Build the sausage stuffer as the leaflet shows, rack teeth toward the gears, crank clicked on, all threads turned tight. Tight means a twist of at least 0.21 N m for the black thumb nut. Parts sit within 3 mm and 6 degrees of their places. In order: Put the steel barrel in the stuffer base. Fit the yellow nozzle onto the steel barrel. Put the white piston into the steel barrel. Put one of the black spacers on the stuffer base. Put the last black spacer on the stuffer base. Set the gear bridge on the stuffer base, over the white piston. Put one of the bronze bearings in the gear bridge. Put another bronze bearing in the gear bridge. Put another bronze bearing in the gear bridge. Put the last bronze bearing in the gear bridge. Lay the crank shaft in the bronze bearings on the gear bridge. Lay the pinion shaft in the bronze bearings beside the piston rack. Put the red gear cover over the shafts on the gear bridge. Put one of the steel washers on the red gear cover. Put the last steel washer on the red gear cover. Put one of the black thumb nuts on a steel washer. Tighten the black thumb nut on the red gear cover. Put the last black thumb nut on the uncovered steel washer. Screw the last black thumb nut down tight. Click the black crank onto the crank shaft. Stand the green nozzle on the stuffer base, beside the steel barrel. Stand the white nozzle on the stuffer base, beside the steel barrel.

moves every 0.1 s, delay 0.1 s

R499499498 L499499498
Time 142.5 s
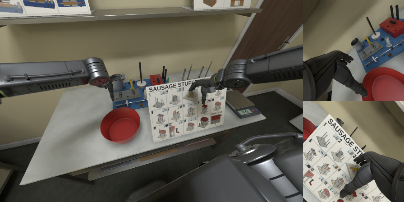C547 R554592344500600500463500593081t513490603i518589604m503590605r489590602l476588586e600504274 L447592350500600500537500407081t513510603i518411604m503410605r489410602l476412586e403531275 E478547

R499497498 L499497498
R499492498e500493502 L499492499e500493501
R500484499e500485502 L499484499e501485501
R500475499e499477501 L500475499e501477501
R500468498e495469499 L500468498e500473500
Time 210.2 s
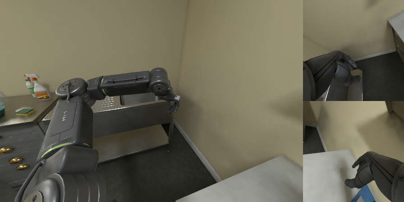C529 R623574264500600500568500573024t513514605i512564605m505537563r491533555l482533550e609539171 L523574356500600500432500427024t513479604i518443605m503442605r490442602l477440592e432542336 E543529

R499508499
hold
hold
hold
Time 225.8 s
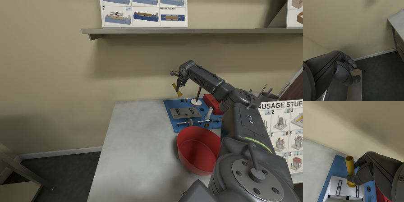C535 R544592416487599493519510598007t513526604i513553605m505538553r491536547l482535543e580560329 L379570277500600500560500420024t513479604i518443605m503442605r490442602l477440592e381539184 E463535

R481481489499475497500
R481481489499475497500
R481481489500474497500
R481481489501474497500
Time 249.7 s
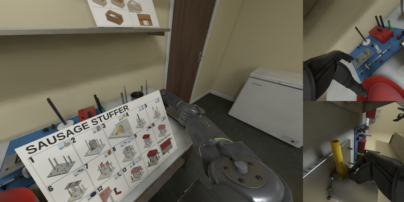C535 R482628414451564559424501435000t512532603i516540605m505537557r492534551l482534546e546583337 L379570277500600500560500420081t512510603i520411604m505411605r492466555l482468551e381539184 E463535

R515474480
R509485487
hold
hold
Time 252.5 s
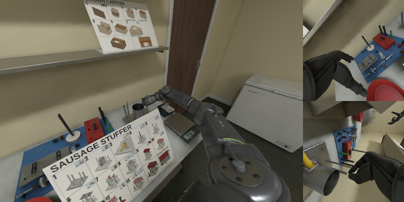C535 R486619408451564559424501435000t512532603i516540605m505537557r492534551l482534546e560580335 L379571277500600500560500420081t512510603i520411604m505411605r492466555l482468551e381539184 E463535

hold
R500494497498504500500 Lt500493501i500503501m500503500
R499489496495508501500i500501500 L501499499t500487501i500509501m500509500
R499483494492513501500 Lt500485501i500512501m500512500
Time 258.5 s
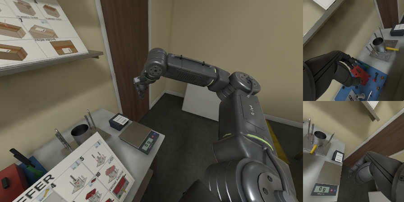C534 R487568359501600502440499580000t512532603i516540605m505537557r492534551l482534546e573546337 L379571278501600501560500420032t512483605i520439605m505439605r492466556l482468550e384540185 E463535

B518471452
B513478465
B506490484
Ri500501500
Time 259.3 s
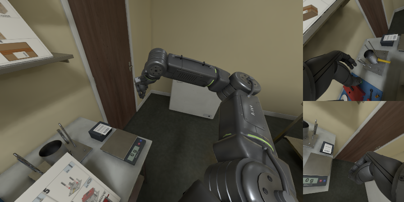C535 R487569359501600501440500580000t512532603i516540605m505537557r492534551l482534546e575546334 L379571278500600500560500420032t512483605i520439605m505439605r492466556l482468550e382539186 E463535

Ri500501500
hold
hold
hold
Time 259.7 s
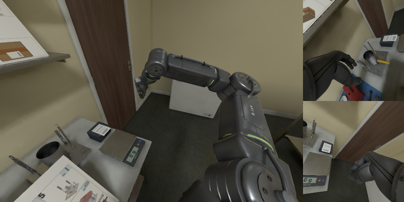C535 R486570358500600500440500580000t512532603i516540605m505537557r492534551l482534546e573546331 L379570277500600500560500420032t512483605i520439605m505439605r492466556l482468550e381539184 E463535

hold
Ri500501500
hold
hold
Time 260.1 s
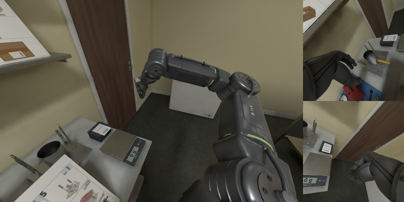C535 R486570359500600500440500580000t512532603i516540605m505537557r492534551l482534546e573546332 L378570277500600500560500420032t512483605i520439605m505439605r492466556l482468550e381539184 E463535

E506499
E526499
Ri500501500 E556498
E590496
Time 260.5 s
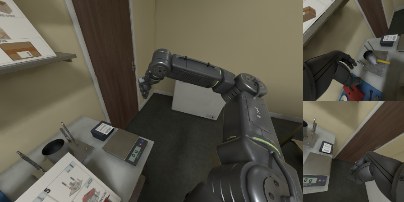C535 R493570359500600500445500583000t512532603i516540605m505537557r492534551l482534546e579546328 L381570284500600500555500417032t512483605i520439605m505439605r492466556l482468550e379539191 E466535

E619495
E640494
E650494
Ri500501500 E649494
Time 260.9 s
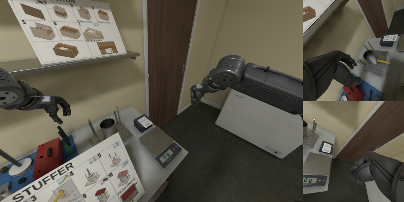C534 R556570345500600500492500600000t512532603i516540605m505537557r492534551l482534546e616546276 L422571333500600500508500400032t512483605i520439605m505439605r492466556l482468550e375540253 E495534

E637495
E615496
E584497
E549498
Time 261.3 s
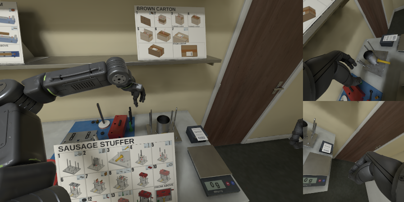C532 R609570295500600500547500588000t512532603i516540605m505537557r492534551l482534546e622547205 L490571358500600500453500412032t512483605i520439605m505439605r492466556l482468550e407540316 E528532

Ri500501500
hold
hold
hold
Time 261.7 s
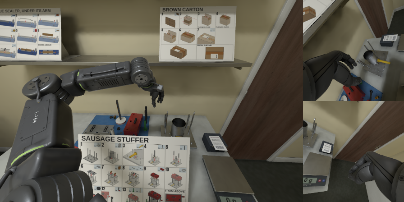C532 R616571281500600500557500582000t512532603i516540605m505537557r492534551l482534546e618547190 L506571358500600500443500418032t512483605i520439605m505439605r492466556l482468550e418540326 E535532

hold
Ri500501500
L498500501500499500500
L492503510501495498500
L484507522502491496500
L474511535503485493500
Ri500501500 L467514545504481491500
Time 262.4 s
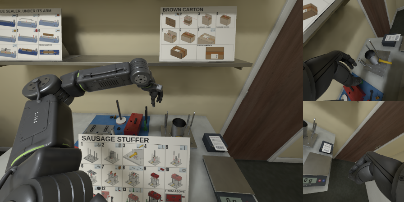C532 R616571281500600500557500582000t512532603i516540605m505537557r492534551l482534546e618547190 L504572361501600500446501416032t512483605i520439605m505439605r492466556l482468550e416541326 E535532

L463516551505479491500
L462516553505478490500
L461516553505477490500
L462516553505477490500
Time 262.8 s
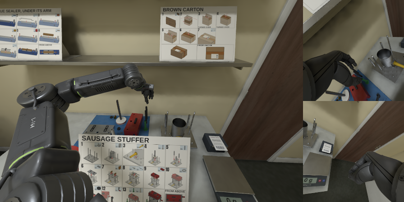C532 R616570281500600500557500582000t512532603i516540605m505537557r492534551l482534546e619547190 L494577377511599506466509406032t512483605i520439605m505439605r492466556l482468550e411548324 E535532

Ri500501500 L462517553506477490500e495508497
L462517554506477491500
L461517554506476491500
L462516553506476490500
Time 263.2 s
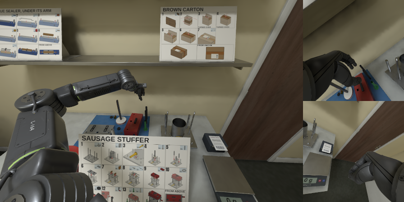C532 R616571281500600500557500582000t512532603i516540605m505537557r492534551l482534546e618547190 L482583395519597514492516402032t512483605i520439605m505439605r492466556l482468550e409551322 E535532

L462517551506476490500
Ri500501500 L463517548506477490500
L464517542506477490500
L466516536506477490500
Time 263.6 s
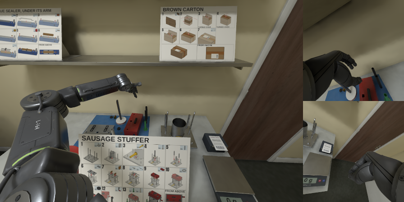C532 R616570281500600500557500582000t512532603i516540605m505537557r492534551l482534546e618547190 L470588412525594525520520404032t512483605i520439605m505439605r492466556l482468550e410553324 E535532

L467516528505477490500e508502506
L468516522505477491500e507502505
Ri500501500 L469516516505477491500e506501504
L470516512506476491500e505504504
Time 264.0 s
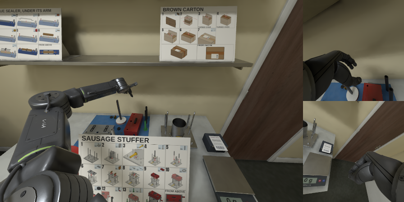C532 R616571281500600500557500582000t512532603i516540605m505537557r492534551l482534546e618547190 L459594423527589536545521413032t512483605i520439605m505439605r492466556l482468550e413554325 E535532

L470516509506476490500
L471517506505477490500
L471517504505477490500
Ri500501500 L472516502505477490500
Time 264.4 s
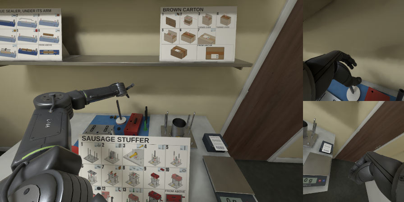C532 R616571281500600500557500582000t512532603i516540605m505537557r492534551l482534546e618547190 L450599427526584548568519429032t512483605i520439605m505439605r492466556l482468550e413556326 E535532

L472516501505477491500
L472517501505477491500
L472517501505477491500
L472517501505477490500
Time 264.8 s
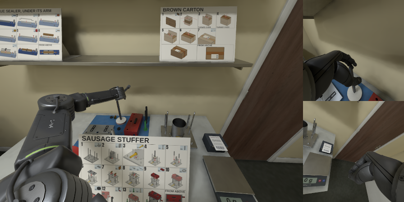C532 R616571281500600500557500582000t512532603i516540605m505537557r492534551l482534546e619547190 L440605429521578558586514450032t512483605i520439605m505439605r492466556l482468550e414558327 E535532

Ri500501500 L473516500504477490500
L473516500504478490500
L477514500504480492500
L481511500503484494500
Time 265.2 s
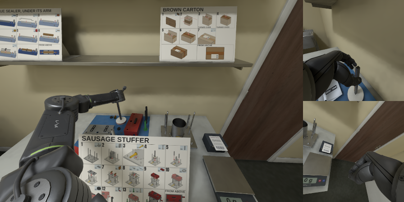C532 R616571281500600500557500582000t512532603i516540605m505537557r492534551l482534546e618547190 L431611430514573566596505474032t512483605i520439605m505439605r492466556l482468550e417560328 E535532

L488507500502490496500
Ri500501500
hold
hold
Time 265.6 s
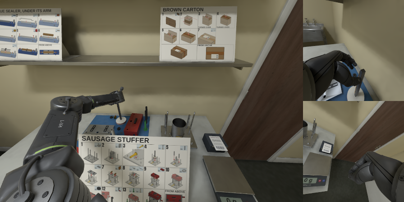C532 R616571281500600500557500582000t512532603i516540605m505537557r492534551l482534546e618547190 L426614430509571570599500488032t512483605i520439605m505439605r492466556l482468550e419562330 E535532

hold
hold
Ri500501500
L501498498
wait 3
Ri500501500
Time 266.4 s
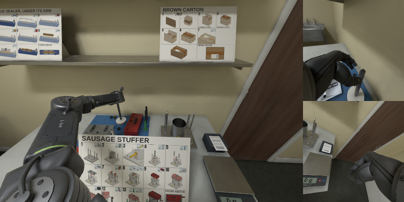C532 R616571281500600500557500582000t512532603i516540605m505537557r492534551l482534546e618547190 L426614430508571570599500488032t512483605i520439605m505439605r492466556l482468550e419562330 E535532

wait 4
Ri500501500 L499508507500495500500e519503510
L498518515500492500500e536509518
L499522520500492500500
L500520519501495500500
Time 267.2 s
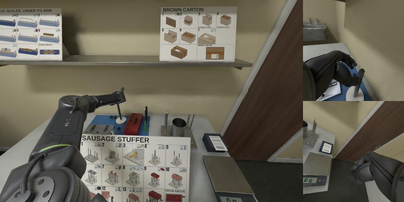C532 R616570281500600500557500582000t512532603i516540605m505537557r492534551l482534546e619547190 L426617434505571570600500493032t512483605i520439605m505439605r492466556l482468550e423562332 E535532

L500513512501497500500
Ri500501500
hold
hold
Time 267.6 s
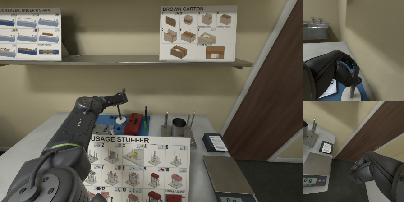C532 R616570281500600500557500582000t512532603i516540605m505537557r492534551l482534546e618547190 L425621437502571571600500497032t512483605i520439605m505439605r492466556l482468550e433566335 E535532

hold
hold
Ri500501500 Lt500494500i500504500m500505500
hold
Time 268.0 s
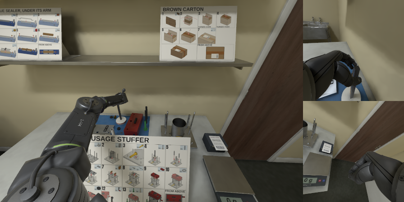C532 R616570281500600500557500582000t512532603i516540605m505537557r492534551l482534546e618547190 L425621438502570571600500497032t512483605i520439605m505439605r492466556l482468550e433567336 E535532

Lt500494500i500504500m500505500
Lt500495500i500504500m500505500
Lt500496500i500504500m500505500
Ri500501500 Lt500495500i500504500m500505500
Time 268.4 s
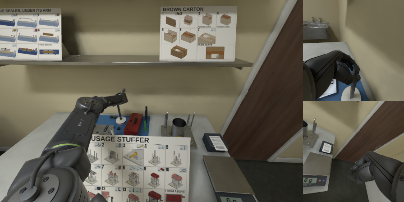C532 R616570281500600500557500582000t512532603i516540605m505537557r492534551l482534546e618547190 L425621438502570571600500497018t512476605i520444605m505446605r492466556l482468550e433567336 E535532

Lt500495500i500504500m500505500
Lt500500499i500504500m500505500
Lt500501499i500504500m500501499
Li500504500m500500499
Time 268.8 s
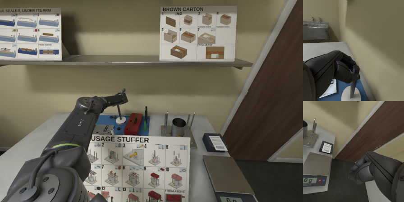C532 R616570281500600500557500582000t512532603i516540605m505537557r492534551l482534546e618547190 L425621438502570571600500497012t512474605i520449605m505450606r492466556l482468550e433567336 E535532

Ri500501500 Li500505500
Lt501496499i500501499m500502499
Lt501486496i499505497m500507497r500500498l500499499
Lt502478492i498509496m500510495l501500498
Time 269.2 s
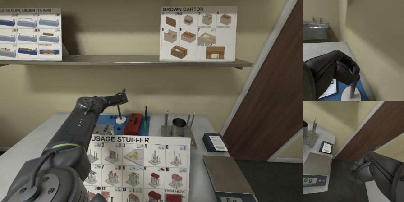C532 R616570281500600500557500582000t512532603i516540605m505537557r492534551l482534546e619547190 L425621438502570571600500497012t513475604i520451605m505450605r492466556l482467550e433567336 E535532

Lt502477491i498511496m499511495r500500497l501500498
Ri500501500 Ll501500498
Lt503479492r500500498l501500498
Lr500500498l500500498
Lr500500498l500500498
hold
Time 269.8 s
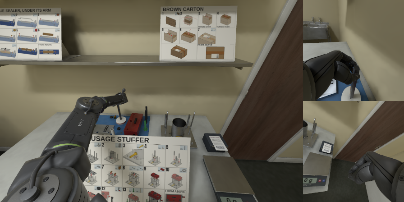C532 R616570281500600500557500582000t512532603i516540605m505537557r492534551l482534546e618547190 L425621438502570571600500497009t512473604i520452605m504451605r492467552l483467546e433567336 E535532

Ri500501500 Lr500500498l500499498
L500497498
L500495498
L500491498r500499498l500499499
L500487498
Ri500501500 L500484498500500500500
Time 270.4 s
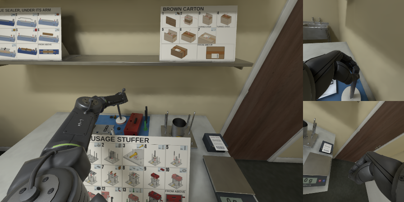C532 R616570281500600500557500582000t512532603i516540605m505537557r492534551l482534546e619547189 L425620437502571571600500497009t512473604i520452605m504451605r492466548l482466543e433566335 E535532

L499482497
L500481497r499499499
L500482497500501500500
L500485497
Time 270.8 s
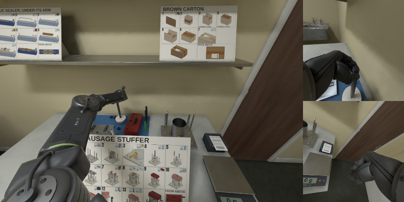C532 R616570281500600500557500582000t512532603i516540605m505537557r492534551l482534546e619547189 L425615438502571571600500497009t512473604i520452605m504451605r492465547l482465543e431564335 E535532

Ri500501500 L500488497
hold
hold
hold
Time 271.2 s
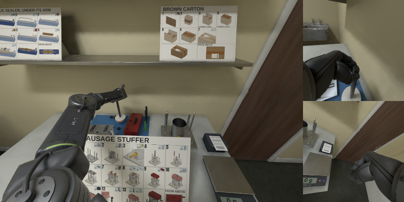C532 R616570281500600500557500582000t512532603i516540605m505537557r492534551l482534546e619547189 L425613437503571570600500496009t512473604i520452605m504451605r491465547l482465543e430562334 E535532

hold
Rt501504499i500501500 L500497498
hold
hold
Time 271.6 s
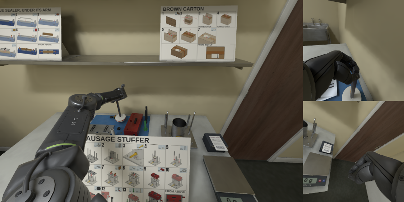C532 R616570281500600500557500582000t512532603i516540605m505537557r492534551l482534546e619547189 L425613437503571570600500496009t512473604i520452605m504451605r491465547l482465543e430562334 E535532

hold
hold
hold
L501495496
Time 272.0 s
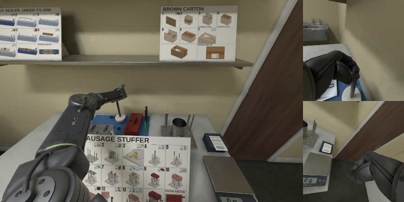C532 R616570281500600500557500582000t512532603i516540605m505537557r492534551l482534546e619547189 L425613437503571570600500496009t512473604i520452605m504451605r491465547l482465543e430562334 E535532

Ri500501500 L502493495500501500500
L504489494500502500500
L506485492500503500500
L509479491500504500500
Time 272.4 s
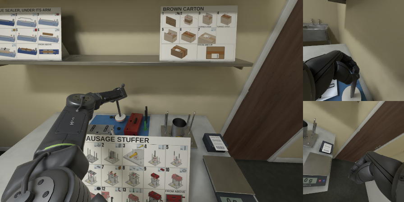C532 R616570281500600500557500582000t512532603i516540605m505537557r492534551l482534546e619547189 L426611437504571570600500495009t512473604i520452605m504451605r491465547l482465543e428562334 E535532

L512475489500505500500
Ri500501500 L517471487501507500500i497511495r500499500
L521469486501508500500e485486492
L525469484500509500500
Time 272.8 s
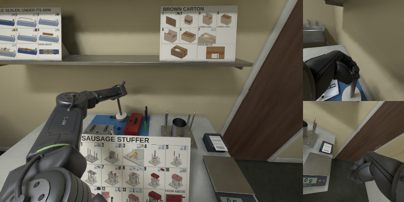C532 R616570281500600500557500582000t512532603i516540605m505537557r492534551l482534546e619547189 L430604434508571570599500489009t512473604i519452605m504451605r491465547l482465543e423559332 E535532

L528471483500510500500
L532474482500511500500
Ri500501500 L535478482500511500500
L538481481500511500500
